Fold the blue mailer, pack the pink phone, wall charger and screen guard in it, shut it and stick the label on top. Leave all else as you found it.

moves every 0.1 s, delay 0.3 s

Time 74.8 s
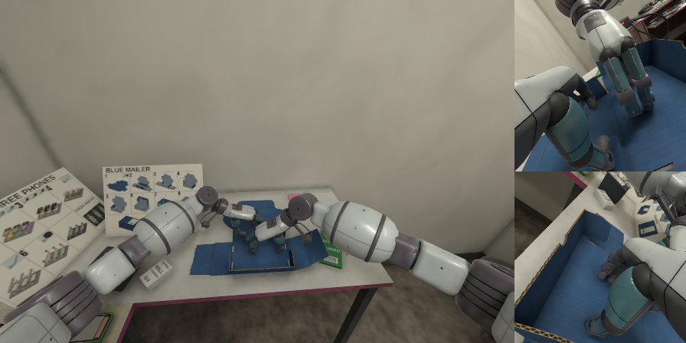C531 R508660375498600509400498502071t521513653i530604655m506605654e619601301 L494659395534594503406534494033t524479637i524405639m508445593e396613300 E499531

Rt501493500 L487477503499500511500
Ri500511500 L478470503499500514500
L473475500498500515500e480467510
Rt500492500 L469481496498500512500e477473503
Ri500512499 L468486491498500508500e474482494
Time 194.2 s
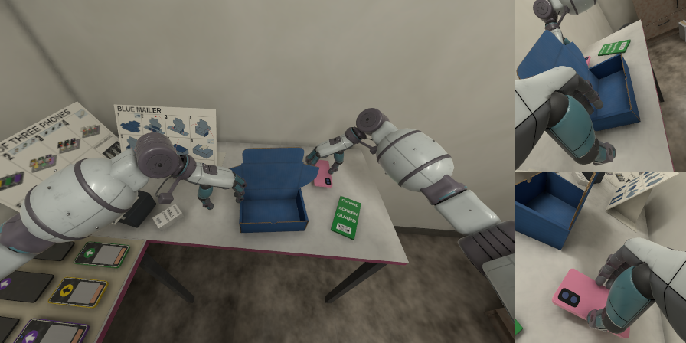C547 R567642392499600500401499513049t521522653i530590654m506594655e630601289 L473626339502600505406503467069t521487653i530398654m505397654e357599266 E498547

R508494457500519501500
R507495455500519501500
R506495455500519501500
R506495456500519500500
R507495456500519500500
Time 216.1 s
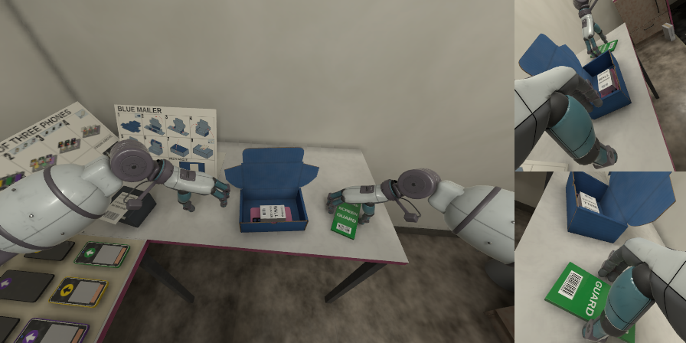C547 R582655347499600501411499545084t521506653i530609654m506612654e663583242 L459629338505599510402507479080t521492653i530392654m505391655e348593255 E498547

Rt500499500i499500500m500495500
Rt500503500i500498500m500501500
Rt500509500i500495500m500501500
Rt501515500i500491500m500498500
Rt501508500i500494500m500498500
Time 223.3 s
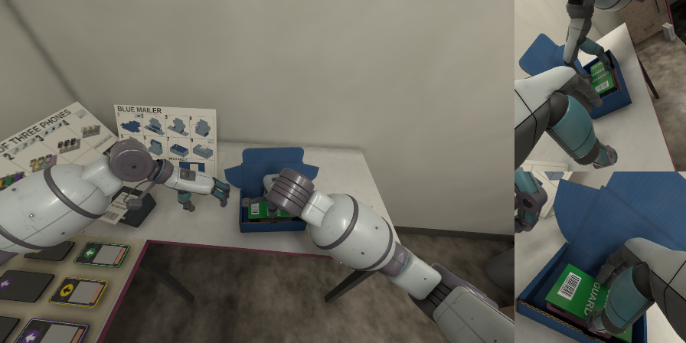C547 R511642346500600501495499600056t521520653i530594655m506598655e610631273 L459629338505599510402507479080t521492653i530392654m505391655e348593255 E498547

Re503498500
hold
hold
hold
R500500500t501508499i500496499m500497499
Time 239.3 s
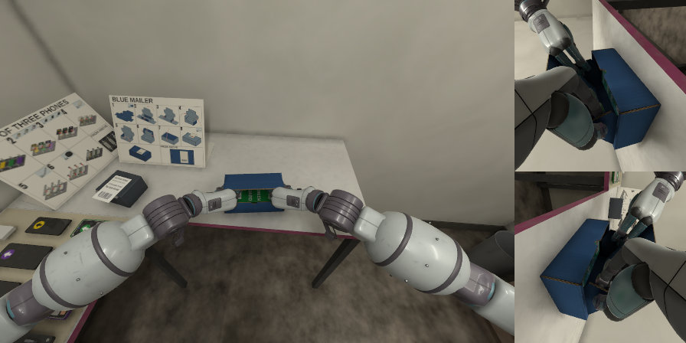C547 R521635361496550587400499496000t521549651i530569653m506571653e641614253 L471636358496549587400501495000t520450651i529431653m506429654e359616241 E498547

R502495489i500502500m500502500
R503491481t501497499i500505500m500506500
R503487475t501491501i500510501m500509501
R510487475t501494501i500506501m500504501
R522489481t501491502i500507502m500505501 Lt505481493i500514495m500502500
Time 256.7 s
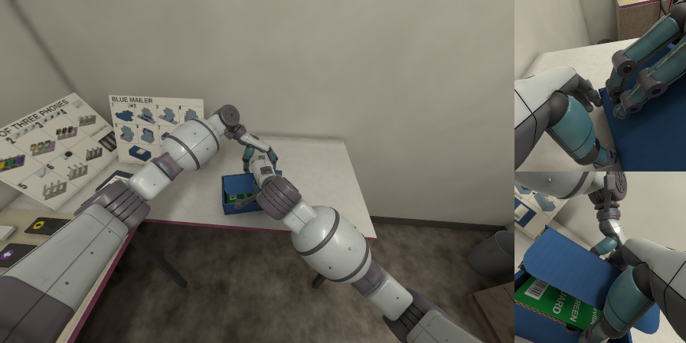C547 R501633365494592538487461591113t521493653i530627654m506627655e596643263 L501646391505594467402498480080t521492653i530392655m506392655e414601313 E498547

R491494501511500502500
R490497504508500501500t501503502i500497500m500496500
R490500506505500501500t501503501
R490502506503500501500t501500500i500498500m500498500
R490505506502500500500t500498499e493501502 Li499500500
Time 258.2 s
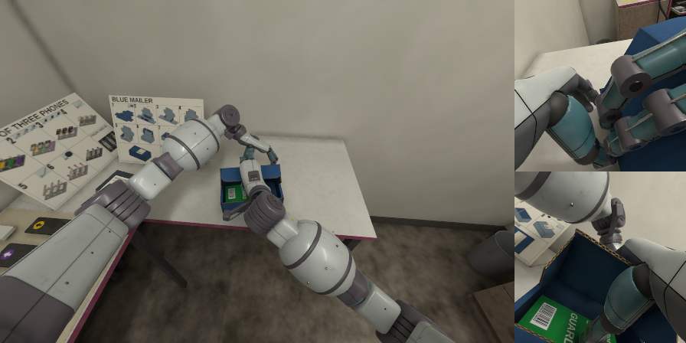C547 R490634372490580559488440579109t521493653i530622654m506622654e589647259 L501646391504594467402498481080t521492653i530392655m506392655e414601313 E498547

Rt500501500
Rt500500501i500501500m500501500
R500499500503502500500t501497500i500502501m500505500 Lt501501500
R501498498505504500500t501494499i500503500m500506500
R501498497505505500500i500502500
R501499498504504500500t500496498i500504498 Lt501500500
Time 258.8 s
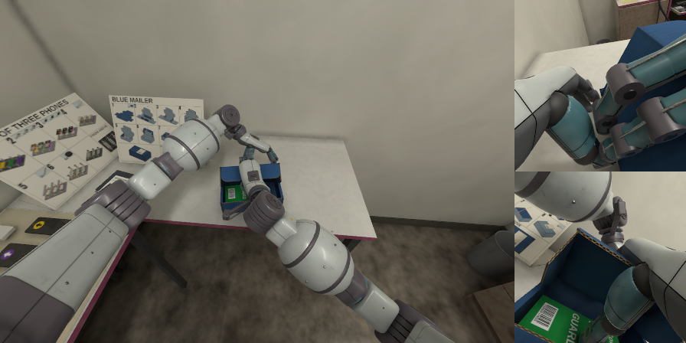C547 R490634373490580560488440579111t521492653i530623654m506622654e589647259 L501646391504594467402498481080t521492653i530392655m506392655e414601313 E498547

R500501499t500497499i500503499
R500503500i500502500
hold
Rt500500499
Rt500502500
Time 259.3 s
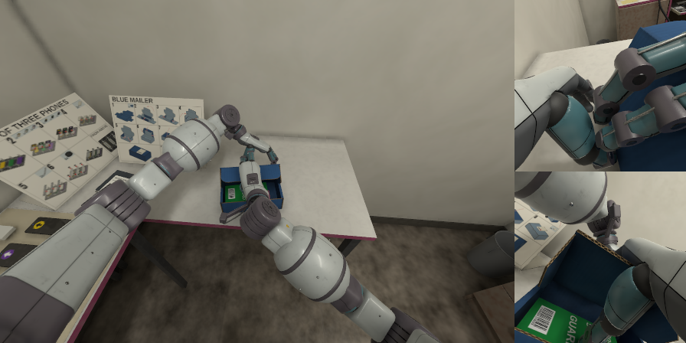C547 R490634372493576565492435576119t521486651i530629654m506628654e586650255 L501646391504594467402498481081t521493653i530392655m506392655e414601313 E498547

Rt500503500i500499500
Rt501503501
Rt501504501
Rt501505501
Rt501505501
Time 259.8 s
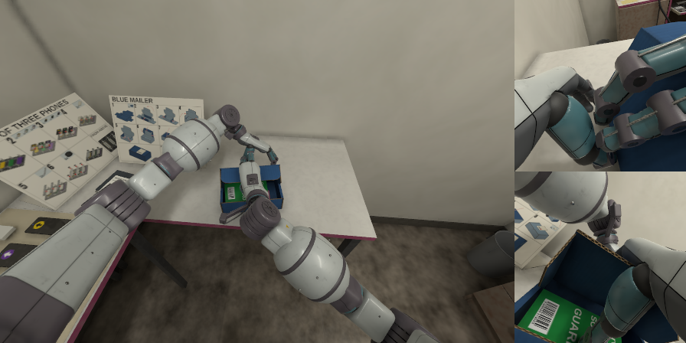C547 R490634372493576565492435576119t521487651i530627654m506628654e586650255 L501646391504594467402498481081t521493653i530392655m506392655e414601313 E498547

hold
Lt502500500
Rt500501500
Rt499498500
Rt499496500
Rt499495500
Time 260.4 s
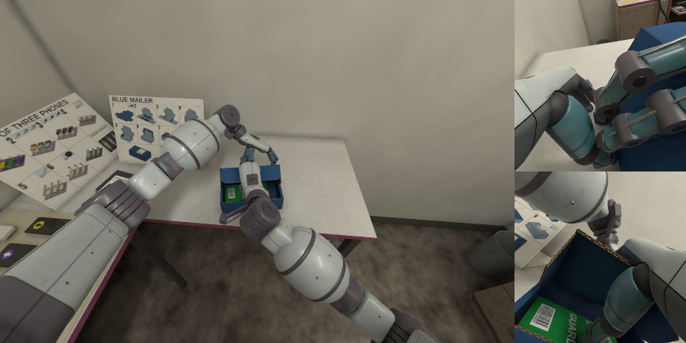C547 R490634372493576565492435575114t522493653i530628654m506628654e586650254 L501646391504594467402498481081t522493653i530392655m506392655e414601313 E498547

Rt499495499
Rt499496499 L500500500t501500500
hold
Rt500498499
hold
hold
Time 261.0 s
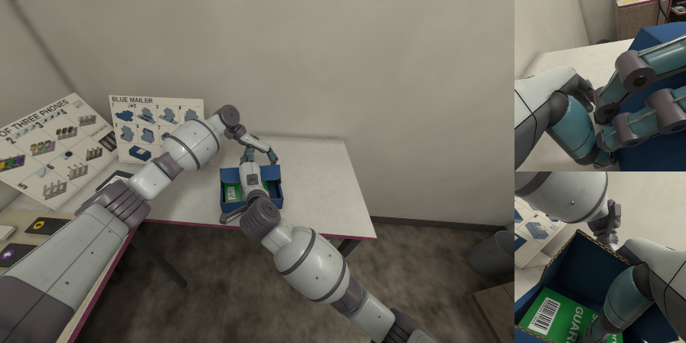C547 R490634372493576565492435575119t521488652i530628654m506628654e586650254 L501646391504594467402498481080t522492653i530392655m506392655e414601313 E498547

hold
Rt500500499
Rt500501499
Rt500502500
Rt501504501 Lt500501500
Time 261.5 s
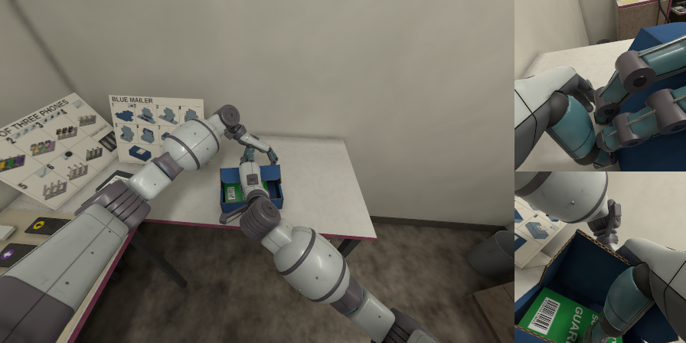C547 R490634372493576565492435575119t521487651i530628654m506628654e586650254 L501646391504594467402498481080t522492653i530392655m506392655e414601313 E498547

Rt501506502
hold
hold
hold
Rt500499500
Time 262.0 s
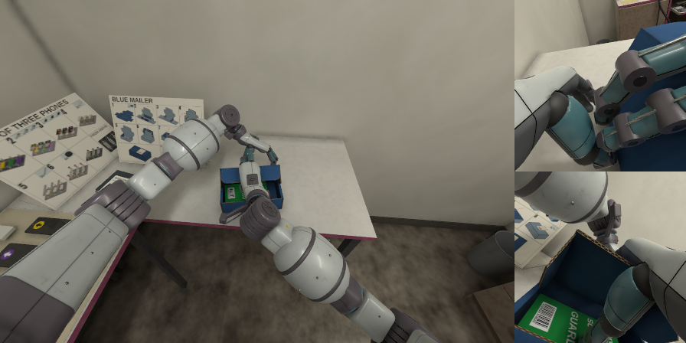C547 R490634372493576565492435576116t522492652i530628654m506628654e586650254 L501646391504594467402498481081t521493653i530392655m506392655e414601313 E498547

Rt500496500
Rt499495500 Lt501500500
hold
Rt500495499
Rt500497499
R500499500501500500500t500497499i500501500m500501500
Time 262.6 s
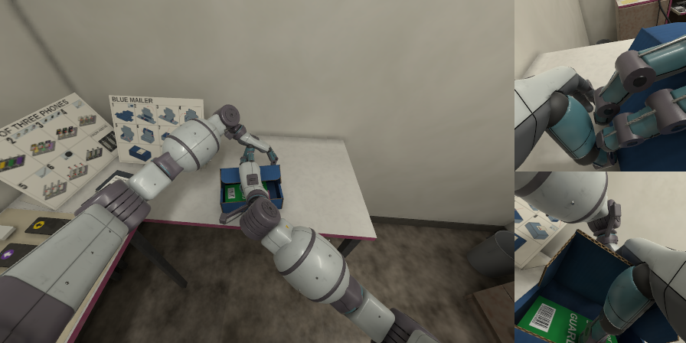C547 R490634372493576565492435575117t522490653i530628654m506628654e586650254 L501646391504594467402498481081t521493653i530392655m506392655e414601313 E498547

R500496501
R500494502503500500500t500498499
R499493502505500501500
R499496502505500502500e501501497
R499498503505500502500t500501500e501501497
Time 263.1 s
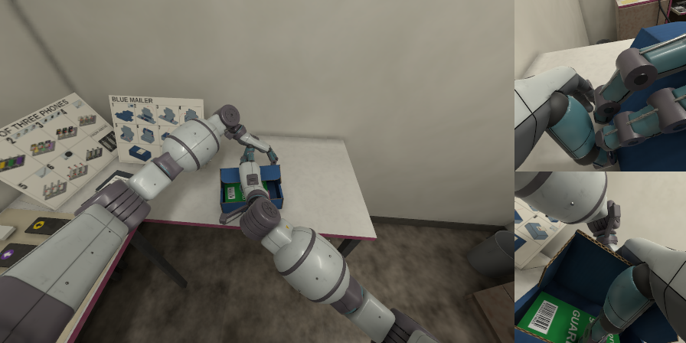C547 R490633372493575566492434575119t521486652i530629654m506629654e586650254 L501646391504594467402498481081t521493653i530392655m506392655e414601313 E498547

R500501503504500501500t500501501
R500505502
R500505501t500501501
hold
hold
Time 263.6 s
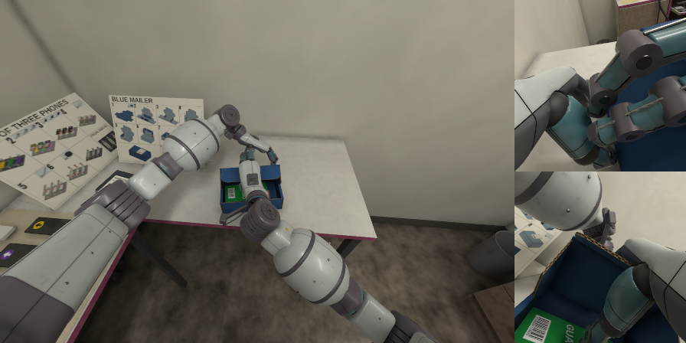C547 R490631374491570571494428569119t521486652i530629654m506629654e586650253 L501646391504594467402498481081t521493653i530392655m506392655e414601313 E498547

R500501501t500501500
hold
R500502501
R500503501
R501504501500501499500
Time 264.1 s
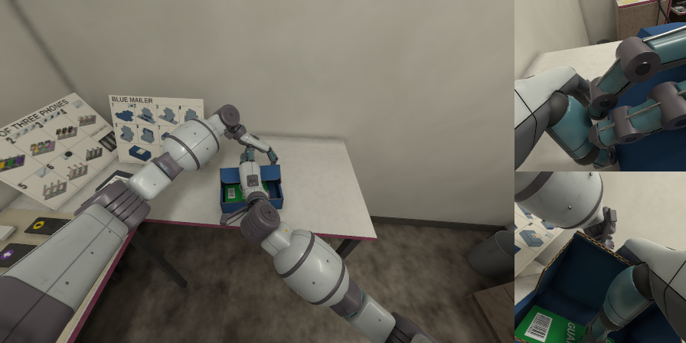C547 R490632374491570571494428569119t521487652i530629654m506629654e586650252 L501646391504594467402498481081t521493653i530392655m506392655e414601313 E498547

R502503501500501497500
R503503501501500494500t500499500
R504503502501500493500t499498499
R505503502501500493500t498497499
R505503502501500493500t498496498
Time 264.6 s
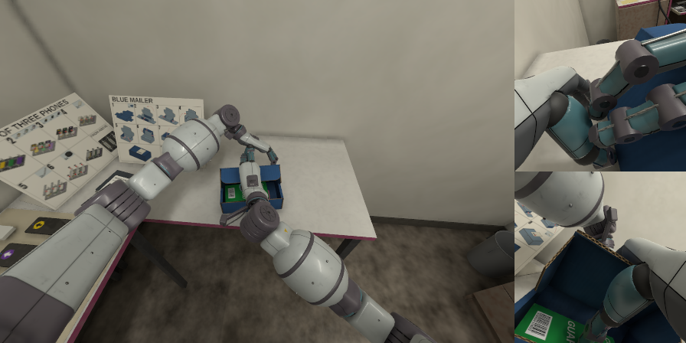C547 R490633374493570571493429570119t522489653i530629654m506629654e586650253 L501646391504594467402498481081t521493653i530392655m506392655e414601313 E498547

R504503501502500494500t498495498
hold
Rt500495499
hold
R500502501
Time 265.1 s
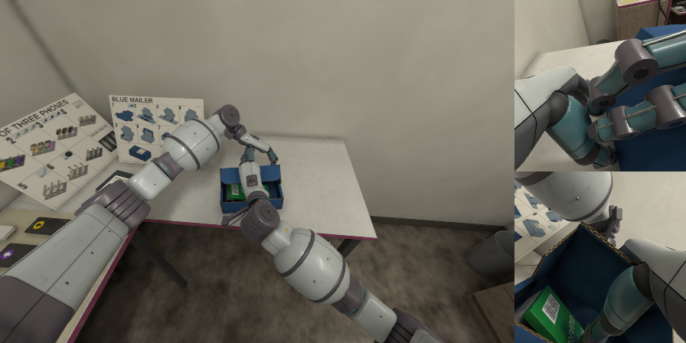C547 R493633374501569572485429569119t521489652i530629654m506629654e588649254 L501646391504594467402498481081t521493653i530392655m506392655e414601313 E498547

Rt501496499
hold
Rt502496499
hold
Rt503497499
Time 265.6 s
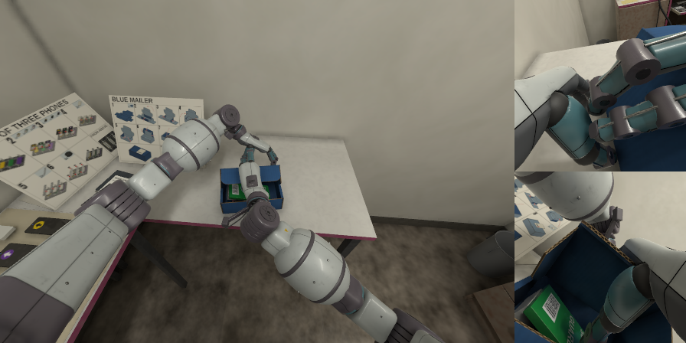C547 R493633374502569572485429568119t520487652i530629654m506629654e588649254 L501646391504594467402498481081t521493653i530392655m506392655e414601313 E498547

hold
R500501501t503497499e504498502
R501498500500500501500e504498502
R501496499t502496499
R501494499500500501500t501499500
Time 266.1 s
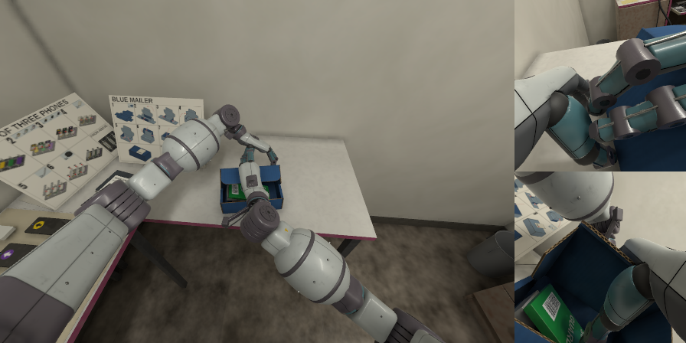C547 R493633374502569572484429568119t521487652i530629654m506629654e588649255 L501646391504594467402498481081t521493653i530392655m506392655e414601313 E498547

R502493497500500502500
R504492494498500503500t500501500
R505493492497500503500t499502500
R505492491496500503500t498502501
R505493490495500504500 Lt500500501
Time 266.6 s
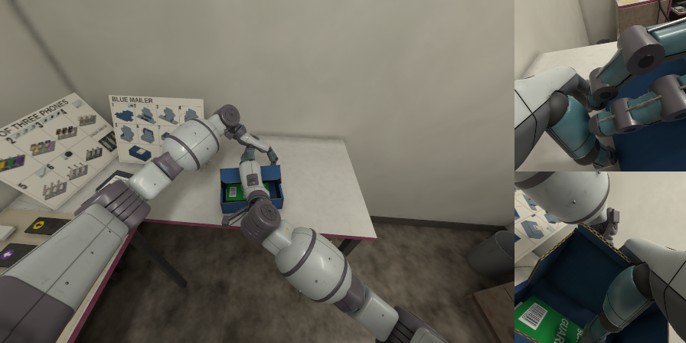C547 R493630373500570572486429569119t523484651i530629654m506629654e589649255 L501646391504594467402498481081t522493653i530392655m506392655e414601313 E498547

R507493490493500505500
R508496489493500504500
R508498489493501502500
R506501488494501501500e506498499
R505502489495500500500e507498499 Lt501500499
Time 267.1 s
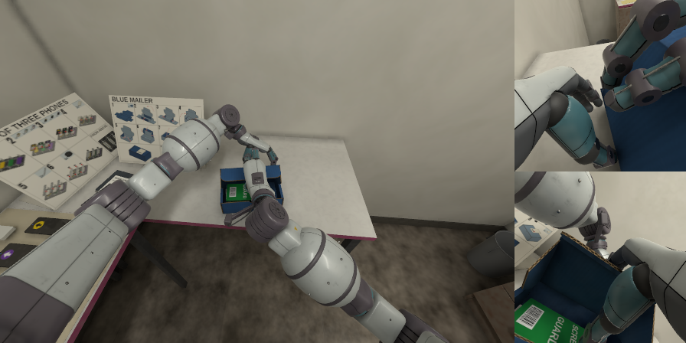C547 R496627368495575566490434574119t521486652i530629654m506629654e591648254 L501646391504594467402498481081t521493654i530392655m506392655e414601313 E498547

R505504489495500500500e506498497
R505508490494500500500e504500496
R504508491495500499500
R504509491495500499500
R503509491495500499500
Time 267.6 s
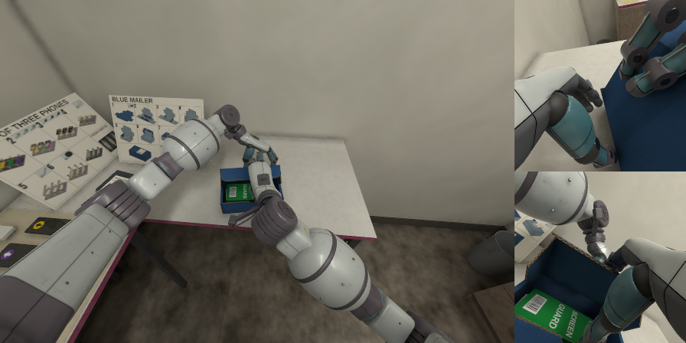C547 R499628362494581558492442581119t521487652i530629654m506629654e594648252 L501646391504594466402498481080t521492653i530392655m506392655e414601313 E498547

R503510492495500500500
R502509494496500500500
R501505497
hold
hold
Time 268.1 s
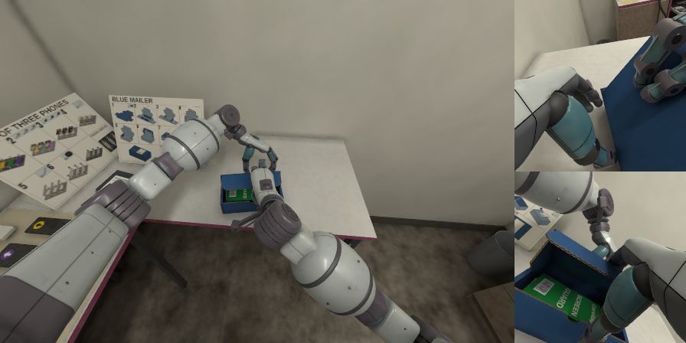C547 R501633357495586551491449586119t521487652i530629654m506629654e595648250 L501646391504594467402498481081t522493653i530392655m506392655e414601313 E498547

R500501500499500500500
hold
hold
R500503499498500499500 Lt500501500
R500506497495500499500
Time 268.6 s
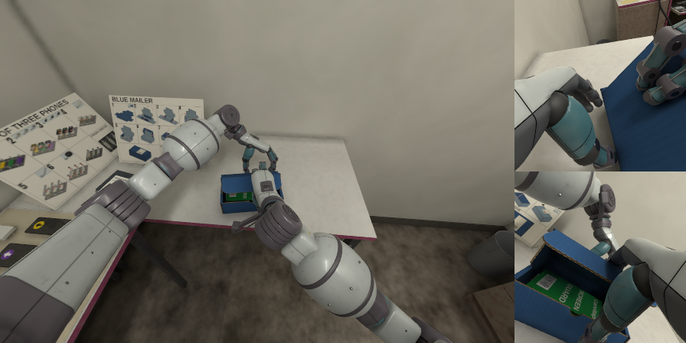C547 R501634356495587549491451587119t521487652i530629654m506629654e595648250 L501646391504594467402498481081t522493653i530392655m506392655e414601313 E498547

R500507496494500499500
R500507496494500500500
R500506496493500500500 Lt500500501
R500506496493500499500i499498500m499499501 Lt500499500
R500504498495500499500 Lt500499500
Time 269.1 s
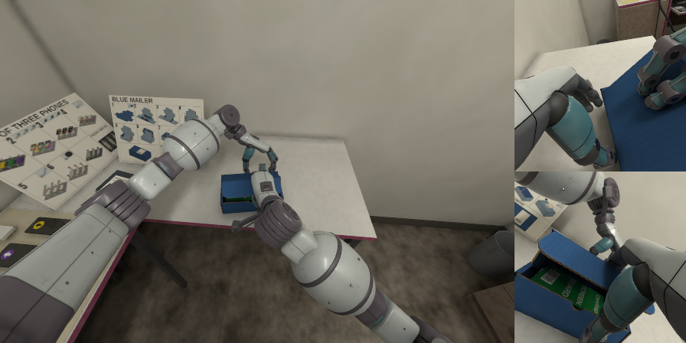C547 R501636355496590544491456589119t521487652i530630654m506630654e594648250 L501646391504594467402498481081t521493653i530392655m506392655e414601313 E498547

hold
Ri500498501
Rm500498500
hold
R501504499497500500500m500497500
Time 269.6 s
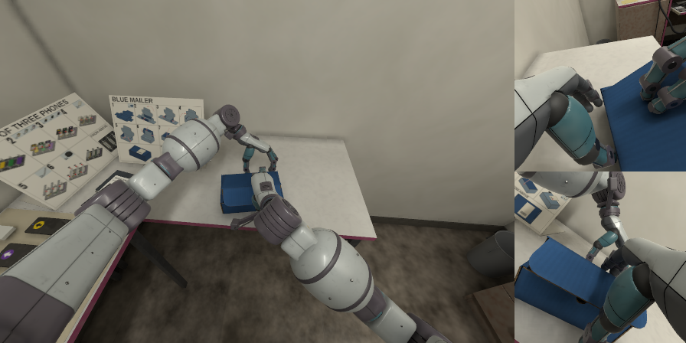C547 R501638353496593537491463592119t521487652i529629653m505631654e593648252 L501646391504594467402498481080t521492653i530392655m506392655e414601313 E498547

R501506498496500500500i501497500m500497501
R501507497495500500500e501499504
R501506497495500499500i501497501e500499505
R500504498i500494502e499499504
R500502499498500500500i500492502
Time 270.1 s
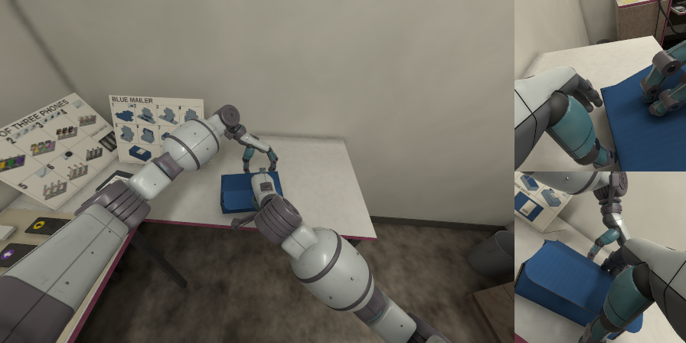C547 R501639352496594534490466594119t521487652i530628653m505630655e593648252 L501646391504594467402498481080t521492653i530392655m506392655e414601313 E498547

Rm500497500
Ri500493502
Ri499491503
Ri499490503
R500501503i499492502m500501500
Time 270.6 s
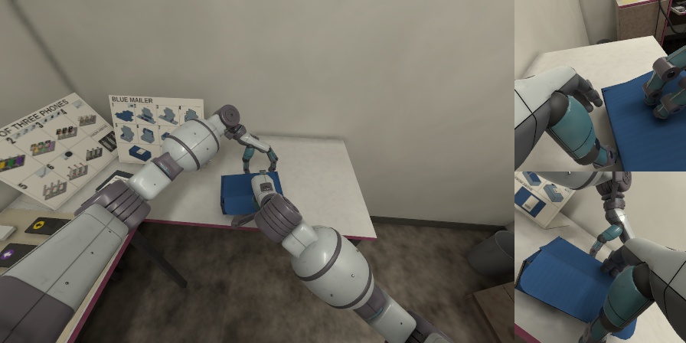C547 R502640352497595531490469594119t521487652i530625654m506628655e593648253 L501646391504594467402498481080t521492653i530392655m506392655e414601313 E498547

R500501509499500500500m500502500
R499501513499499500500i500497500
R499503515500499500500i500500499
R499503514503500500500i500502499
R500504513507500500500t500502501i500501500
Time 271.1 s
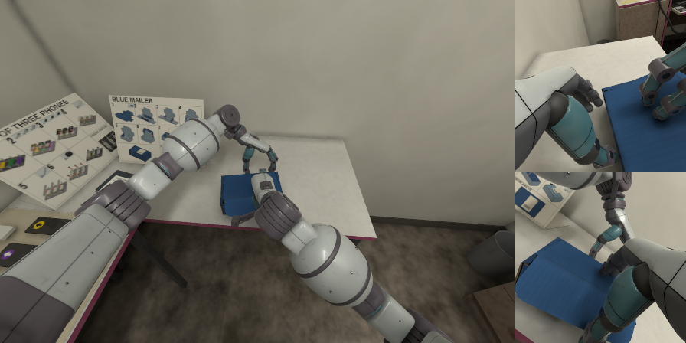C547 R501640354496595531490469595116t521487652i529618657m506628655e593648254 L501646391504594467402498481080t521492653i530392655m506392655e414601313 E498547

R499502513506500500500i500498501
R499499514501500500500t500504502i500498501 Lt500501500
R499496515495500500500t500505502i501500500 Lt501501500
R499494515490500499500i501502499e490493529
R499494512490500499500t500506502e490493527
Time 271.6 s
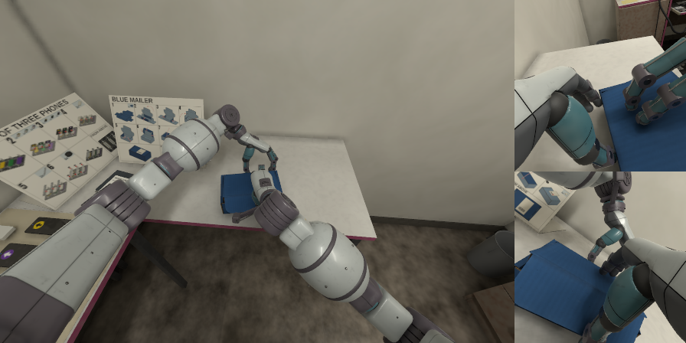C547 R501641361496593536489464593119t521484651i529618657m506629655e592647256 L501646392504594467402498481080t521492653i530392655m506392655e414601313 E498547

R499496507e494496516
Rt500506502i500507499e498499504
Ri500508499
Ri500507499
R500500504496500500500
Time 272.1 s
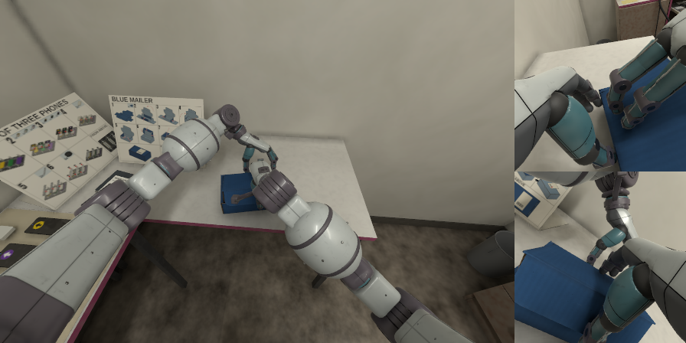C547 R500639365497597525489475596118t521487652i530622655m506629655e589645265 L501646391504594467402498481081t521493653i529392655m506392655e414601313 E498547

R499499510490500499500 Li501500499
R498497515487499498500 Lt502500500
R498495515489499498500
R499493512 Li501500500
R499491509502500501500t499504501
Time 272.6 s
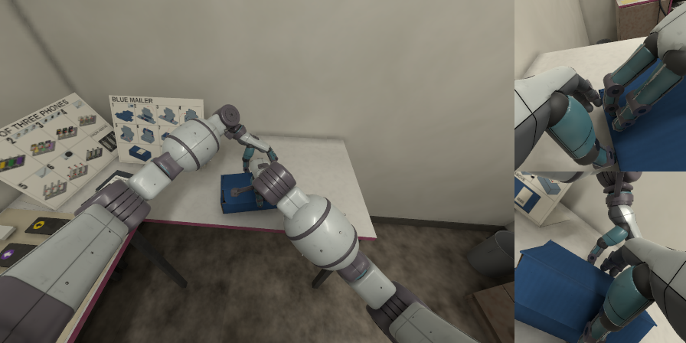C547 R500639367498599517489483598119t522487652i530628654m506629655e586644268 L501646392504594467402498481081t521493653i529392654m506392655e414601313 E498547

R499491508508500502500 Lt502501500i501500501
R500492508511500501500
R499494508512500501500
R499496508513500501500
R500500505514500502500
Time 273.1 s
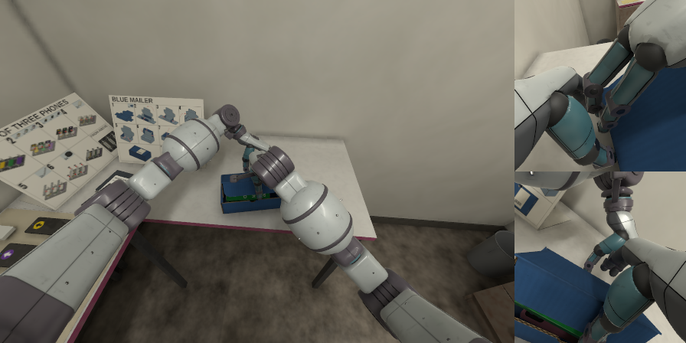C547 R499634372498598518488482598119t522487652i530628654m506629655e583642275 L501646392504594467402498481081t521493653i530391655m506392655e414601313 E498547

R501504500516500502500t500506502e516506475 Lt503501500
R501505495516499502500
R502502491515499502500i500501500
R501501492511500501500 Lt504501500
R500500495 Li501501500
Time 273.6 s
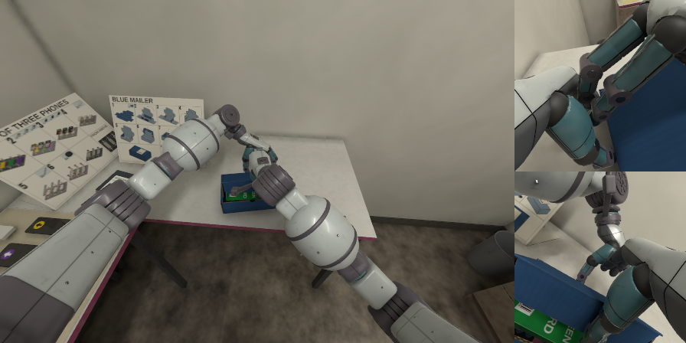C547 R499633374495592538489461592119t521486652i530628654m506629655e587644269 L501646392505594467402498480080t520492653i529391655m506392655e414601313 E498547

hold
Rt500502500
Rt500501500
L493499501
L481498504500501500500t503500501
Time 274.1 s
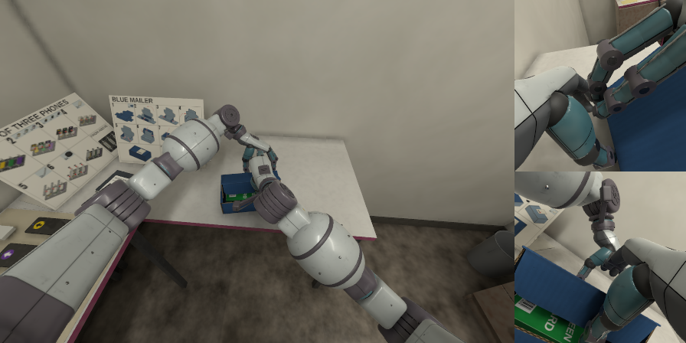C547 R499633372494587549489451586119t521489653i530629654m506629655e591646260 L501646392504594467402498481081t521493653i530392655m506392655e414601313 E498547

Rt500501500 L469497507500501499500
L464496507499500498500t500500501
Rt500501500 L460494504499499495500t498500500i499500500
Rt501500500 L455491500499498490500t497499499
L451490497499496486500e465508479
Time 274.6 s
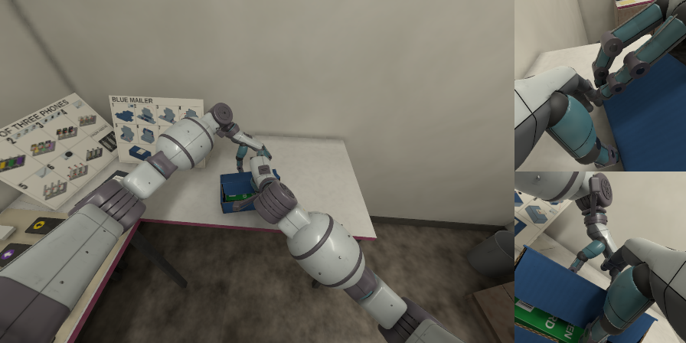C547 R499633372494587549489451586119t521489652i530629654m506629655e591646260 L491645394505594466402499482081t524493654i531392655m506392655e410600312 E498547

L450489496498495484500e466508477
L457487489498495484500
Rt501500499 L470485478498495485500
Rt501502500 L484483467499495486500
Rt501503500 L493480460499494486500
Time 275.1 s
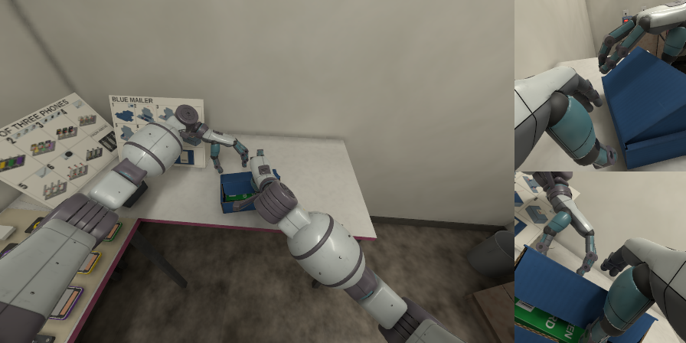C547 R499633372494587549489451586119t521489652i530629654m506629655e592646260 L470640392526590466405519476080t521492653i530392655m506392655e397602304 E498547

Rt501504501 L498482459499495488500
L503485461499497492500e476513463
L507489464499499496500e480507471
L509491467e483504476
L507495474499500499500
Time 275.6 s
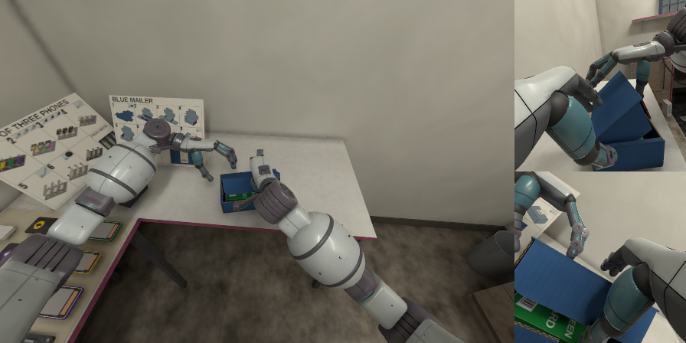C547 R499633372494587549489450586118t522491652i530629654m506629655e592646260 L465630373549582470414540468080t521492653i530392655m506392655e379613281 E498547

Rt500501500 L504497487
hold
L501501500
hold
hold
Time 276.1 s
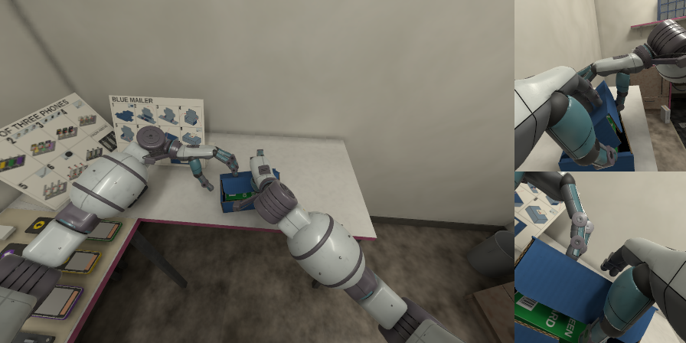C547 R499633372494587549489450586117t522492652i530629654m506629655e592646260 L467627363551581470415541467080t521492653i529391655m506392655e373614273 E498547

L500504498i501501500
L501507496
L501509494501500500500
L501510493503500501500
L502510492505501503500i500504500
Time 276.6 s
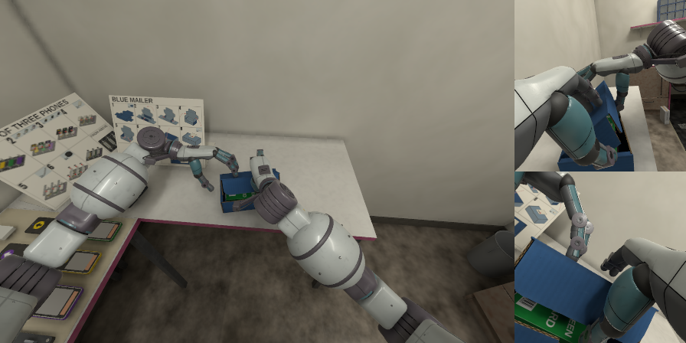C547 R499633372494587549489450586117t522491652i530629654m506629655e591646260 L467628362551580469415541467080t521492653i530391655m506392655e374614273 E498547

L502510493507502504500
L502511493508502505500i500505500
L501510494508502506500i500505500
L501506496
L500503498502501502500i500504501m500501500
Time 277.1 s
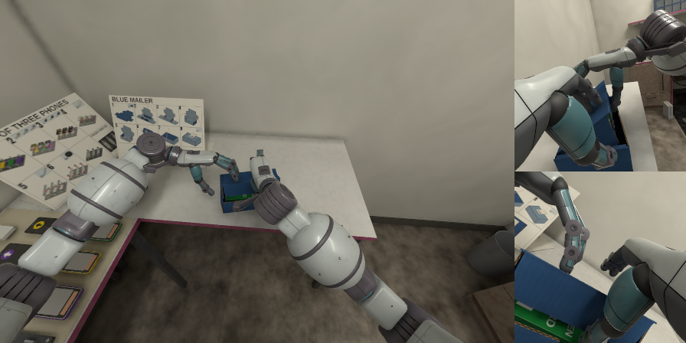C547 R499633372494587549489450586119t522490652i530629654m506629655e592646259 L468632360549583476414542470081t521492653i530390654m506391654e372616269 E498547

hold
Li500504501
hold
R500498499501500501500 L500502499501500501500
R500495496502501501500 L500503498502501502500
R500493494502501500500t500503501 L500504498503501503500
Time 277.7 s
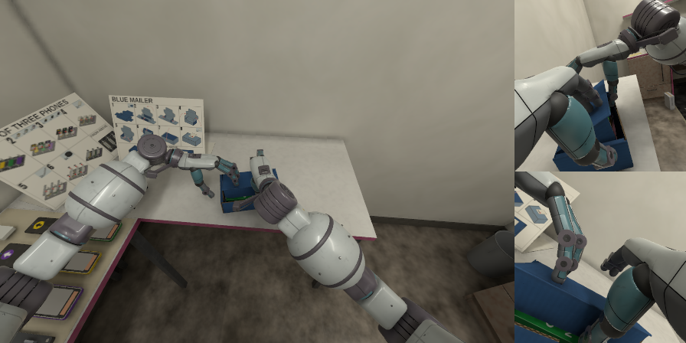C547 R499633372494587549489450586119t522490652i530629654m506629655e591646260 L468633359546587480412540474080t521492653i530392655m506392654e371616267 E498547

R500492494502501500500 L500504498503501503500i500504500
R501492494502500500500 L500504498503501503500
R501493493 L500504498
R501494491500500500500 L500504498502500502500
R501497489498500500500 L501505498503500503500
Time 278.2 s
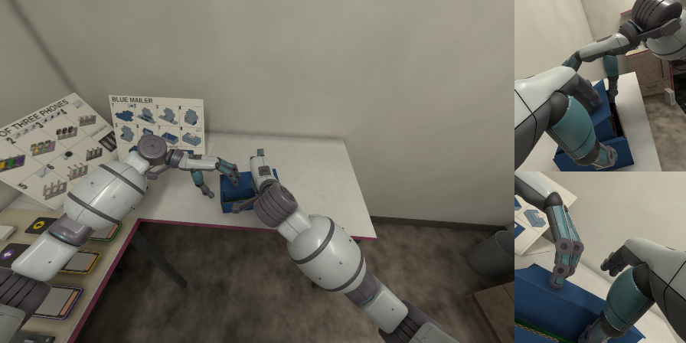C547 R499630369494585552490448585119t522490652i530629654m506629655e591647257 L468634358543589484411539476080t521492653i530392655m506392654e370615267 E498547

R501499491t499497500
R501499496t499495500 L500501499502501501500i500502499m500499500
hold
Li500501499
hold
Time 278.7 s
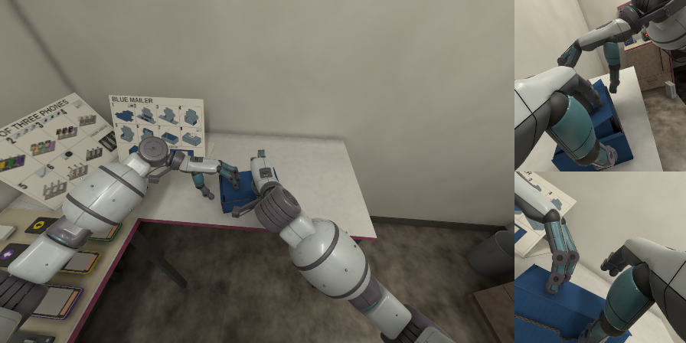C547 R500628365493585551490448585117t522492652i530629654m506629655e592647256 L468636358540591487410537478079t521492653i530394655m506392654e369615266 E498547

Li500500501
Lm500501500
R499499499 Li500499501
hold
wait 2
R501496493t500506501i500498501m500498500e503499500 L501505497505500504500i500499500
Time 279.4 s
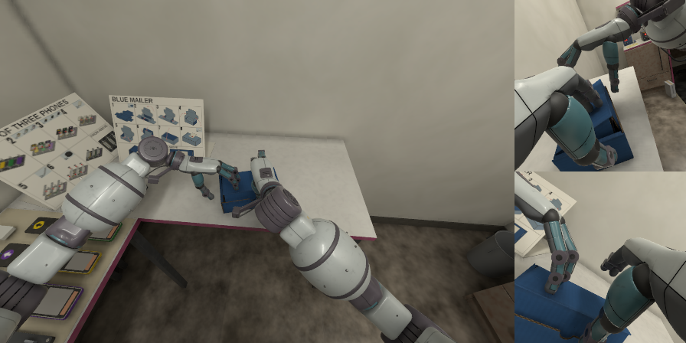C547 R500628365494586551490448585119t521487652i530629654m506629655e592647256 L468636358540591487410537479079t521492653i530393655m506392654e369615266 E498547

R504490486t500509501i500495501m500495500e505499498 L501511495510501508500
R513481484498500500500t500511501i500492501m500492500e510496500 L501514494512501509500
R522475488497500499500t500511500i500490500m500490500e515492505 L501513495511501508500
R530469492496500499500t500511500i500490500m500489500e520487511 L501512497508500506500
R532471495496500499500t500511500i500490500m500489500e521487512 L501512498504500503500
